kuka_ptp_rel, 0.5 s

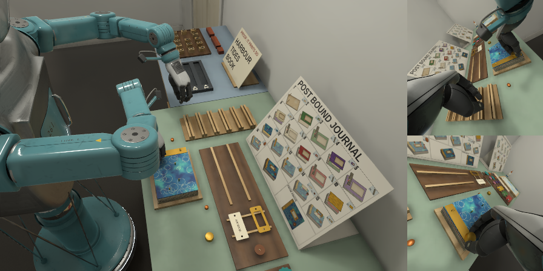R joints 96 10 -102 105 77 -107 168, 418 -58 62, -4 13 -99, 31 -94 -14, 18, tips 15 29 124, 21 63 125, 5 61 126. L joints 80 41 -69 98 83 -63 -10, 538 117 127, 0 0 -100, -47 88 0, 5, tips 15 -37 124, 21 -57 126, 4 -57 125. Torso joints 256. Base. Camera 425 -648 781, 17 65 -74, 97 -25 1

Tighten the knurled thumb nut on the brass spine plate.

R: PTP_REL {A1 0.03, A2 -0.02, A3 0.06, A4 0.05, A5 0.06, A6 -0.08, A7 0.05}
R: GRIP(31.1)
R: SET_thumb({thumb_x -1.1, thumb_y -14.2, thumb_z 2.0})
R: SET_index({index_x 0.4, index_y 12.0, index_z 1.5})
R: SET_middle({middle_x -0.2, middle_y 11.3, middle_z 1.1})
L: PTP_REL {A1 -0.02, A2 0.05, A3 0.01, A4 0.05, A5 0.01, A6 0.01, A7 0.00}
L: GRIP(4.3)
